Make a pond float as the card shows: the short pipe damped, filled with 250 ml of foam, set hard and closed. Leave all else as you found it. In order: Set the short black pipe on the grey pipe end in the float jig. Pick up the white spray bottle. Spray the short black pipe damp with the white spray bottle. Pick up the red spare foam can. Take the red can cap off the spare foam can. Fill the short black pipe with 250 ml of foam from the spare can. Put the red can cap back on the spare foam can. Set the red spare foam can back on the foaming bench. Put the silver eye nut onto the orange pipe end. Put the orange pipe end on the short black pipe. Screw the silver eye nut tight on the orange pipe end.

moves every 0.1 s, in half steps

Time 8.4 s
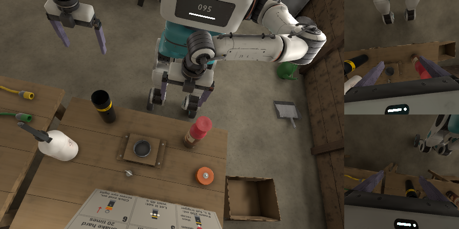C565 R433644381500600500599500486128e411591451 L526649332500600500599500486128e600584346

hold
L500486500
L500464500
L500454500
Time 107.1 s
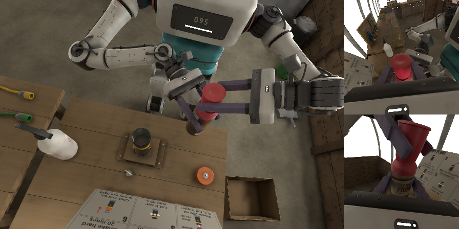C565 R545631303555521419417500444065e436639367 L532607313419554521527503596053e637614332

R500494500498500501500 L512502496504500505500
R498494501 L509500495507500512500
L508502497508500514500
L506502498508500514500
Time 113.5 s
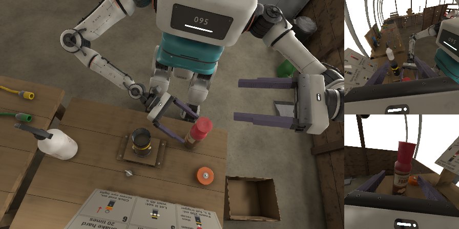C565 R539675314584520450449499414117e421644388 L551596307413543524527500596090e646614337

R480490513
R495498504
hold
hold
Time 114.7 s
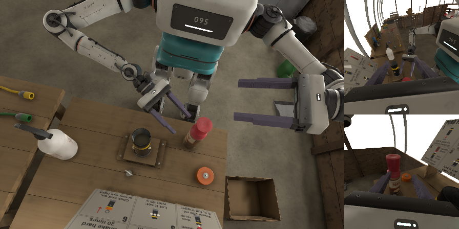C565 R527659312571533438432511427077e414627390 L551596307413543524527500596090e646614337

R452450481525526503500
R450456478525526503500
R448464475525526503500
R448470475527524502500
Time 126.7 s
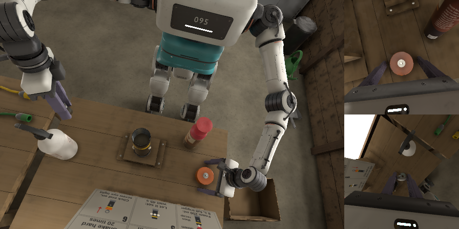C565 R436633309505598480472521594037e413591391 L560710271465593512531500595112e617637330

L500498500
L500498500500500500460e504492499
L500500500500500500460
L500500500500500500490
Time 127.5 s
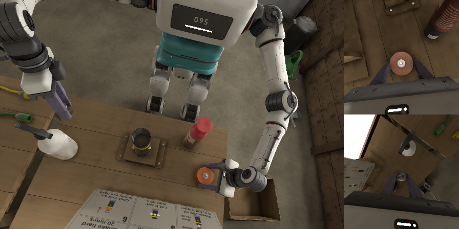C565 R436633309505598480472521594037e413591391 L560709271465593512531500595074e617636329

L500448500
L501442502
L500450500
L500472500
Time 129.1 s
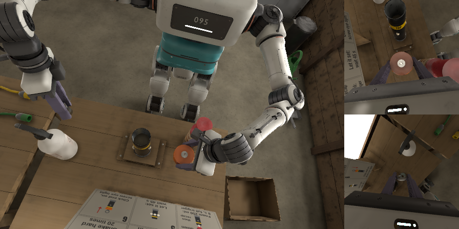C565 R436633309505598480472521594037e413591391 L527668286466593511531501595074e608620324

L432430533499498498500
L429432532498498497500
L421442531498500497500e434454500
L415454531498500494500
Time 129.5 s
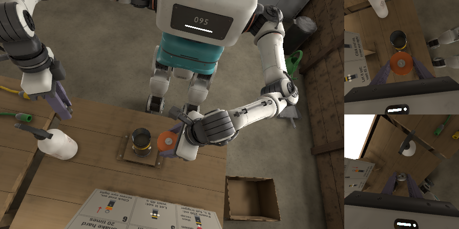C565 R436633309505598480472521594037e413591391 L511653293468594509531501595074e595611323

L410470527498500491500
L410484524498500491500
L426492519497500492500
L447496513496500495500
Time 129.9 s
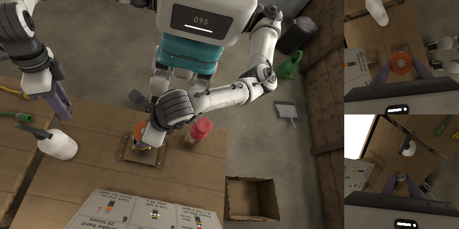C565 R436633309505598480472521594037e413591391 L492648299475596509531500595074e572604328

L474500505
L493500501
L502500499500500500500
hold
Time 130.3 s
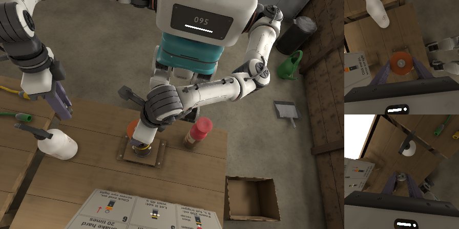C565 R436633308505598480472521594037e413591391 L489648300476597508531500595074e568603330

hold
hold
hold
hold
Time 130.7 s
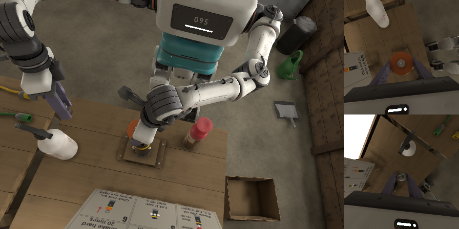C565 R436633309505598480472521594037e413591391 L489648300476597508531500595074e568603330

hold
hold
hold
hold
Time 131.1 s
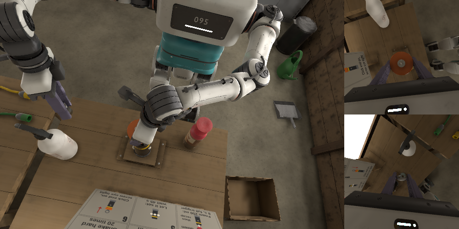C565 R436633309505598480472521594037e413591391 L489648300476597508531500595074e568603330

hold
hold
hold
hold
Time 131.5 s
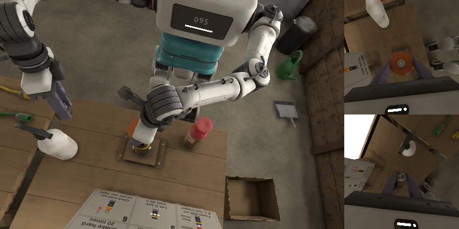C565 R436633309505598480472521594037e413591391 L489648300476597508531500595074e568603330

hold
hold
hold
hold
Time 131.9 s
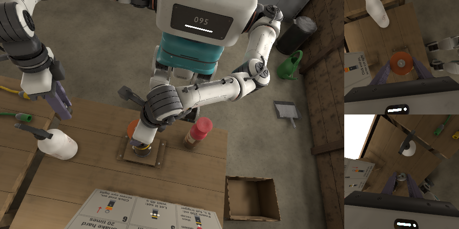C565 R436633309505598480472521594037e413591391 L489648300476597508531500595074e568603330

hold
hold
hold
hold
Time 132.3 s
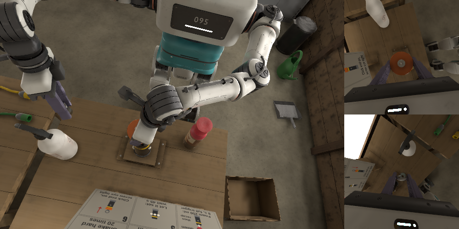C565 R436633309505598480472521594037e413591391 L489648300476597508531500595074e568603330

hold
hold
hold
hold
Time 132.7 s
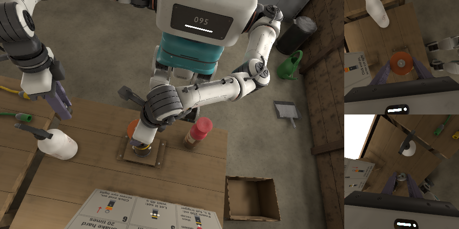C565 R436633309505598480472521594037e413591391 L489648300476597508531500595074e568603330

hold
hold
hold
hold
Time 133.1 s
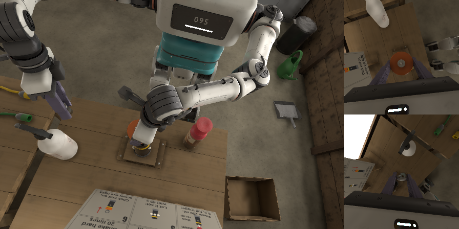C565 R436633309505598480472521594037e413591391 L489648300476597508531500595074e568603330

hold
hold
hold
hold
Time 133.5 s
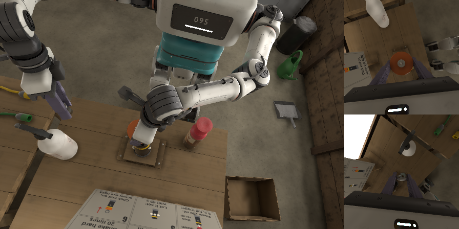C565 R436633309505598480472521594037e413591391 L489648300476597508531500595074e568603330

hold
hold
hold
hold
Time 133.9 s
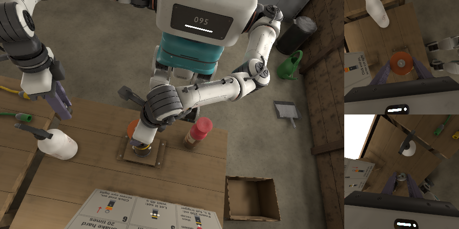C565 R436633309505598480472521594037e413591391 L489648300476597508531500595074e568603330

hold
hold
hold
hold
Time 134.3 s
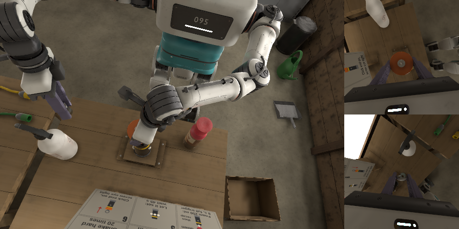C565 R436633309505598480472521594037e413591391 L489648300476597508531500595074e568603330

hold
hold
hold
hold
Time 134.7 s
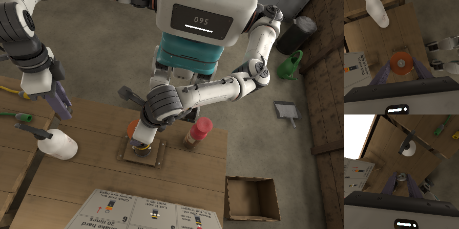C565 R436633309505598480472521594037e413591391 L489648300476597508531500595074e568603330

hold
hold
hold
hold
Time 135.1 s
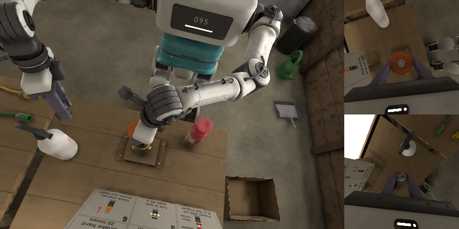C565 R436633309505598480472521594037e413591391 L489648300476597508531500595074e568603330

hold
hold
hold
hold
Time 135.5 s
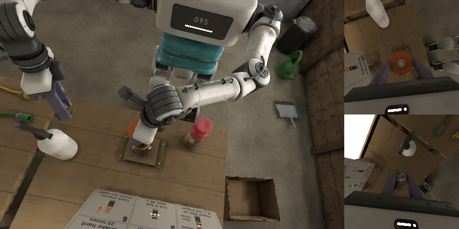C565 R436633309505598480472521594037e413591391 L489648300476597508531500595074e568603330

hold
hold
hold
hold
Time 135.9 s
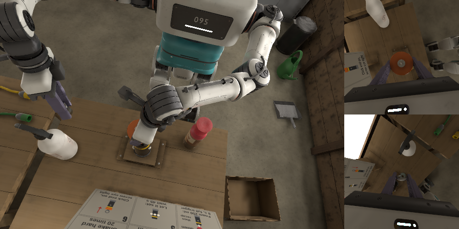C565 R436633309505598480472521594037e413591391 L489648300476597508531500595074e568603330

hold
hold
hold
hold
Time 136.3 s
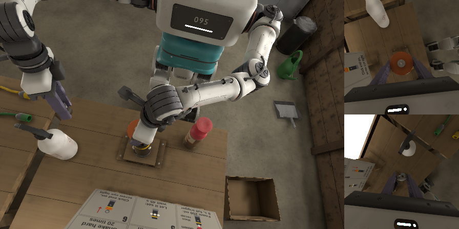C565 R436633309505598480472521594037e413591391 L489648300476597508531500595074e568603330

hold
hold
hold
hold
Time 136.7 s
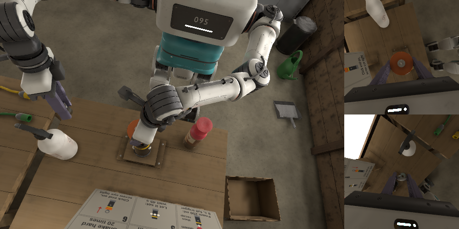C565 R436633309505598480472521594037e413591391 L489648300476597508531500595074e568603330

hold
hold
hold
hold
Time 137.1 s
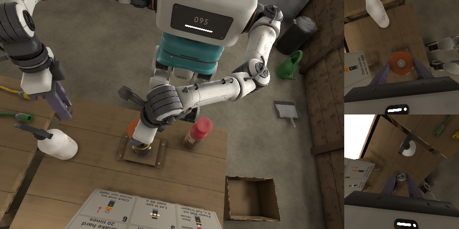C565 R436633309505598480472521594037e413591391 L489648300476597508531500595074e568603330

hold
hold
hold
hold
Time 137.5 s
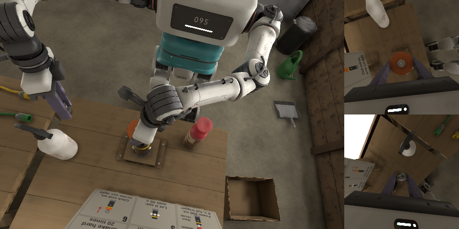C565 R436633309505598480472521594037e413591391 L489648300476597508531500595074e568603330

hold
hold
hold
hold
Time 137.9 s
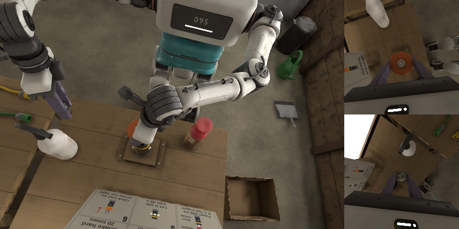C565 R436633309505598480472521594037e413591391 L489648300476597508531500595074e568603330

hold
hold
hold
hold
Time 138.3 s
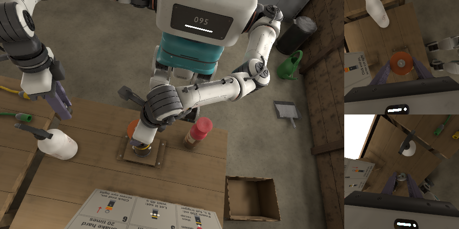C565 R436633309505598480472521594037e413591391 L489648300476597508531500595074e568603330

hold
hold
hold
hold
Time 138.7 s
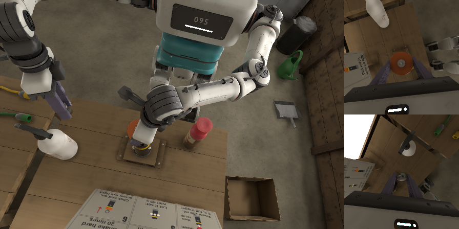C565 R436633309505598480472521594037e413591391 L489648300476597508531500595074e568603330

hold
hold
hold
hold
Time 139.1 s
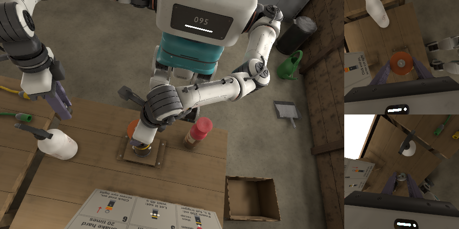C565 R436633309505598480472521594037e413591391 L489648300476597508531500595074e568603330

hold
hold
hold
hold
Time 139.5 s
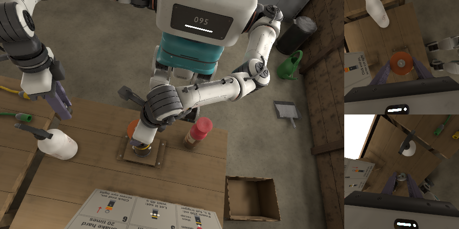C565 R436633309505598480472521594037e413591391 L489648300476597508531500595074e568603330

hold
hold
hold
hold
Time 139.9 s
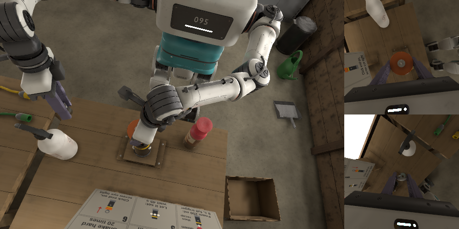C565 R436633309505598480472521594037e413591391 L489648300476597508531500595074e568603330

hold
hold
hold
hold
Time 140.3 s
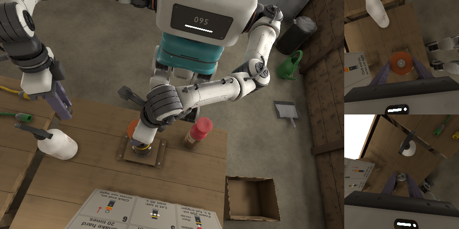C565 R436633309505598480472521594037e413591391 L489648300476597508531500595074e568603330

hold
hold
hold
hold
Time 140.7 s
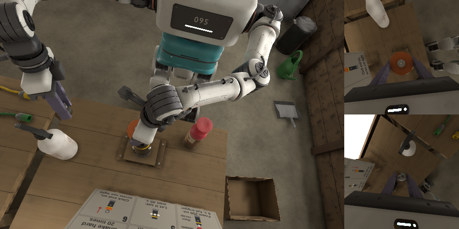C565 R436633309505598480472521594037e413591391 L489648300476597508531500595074e568603330

hold
hold
hold
hold
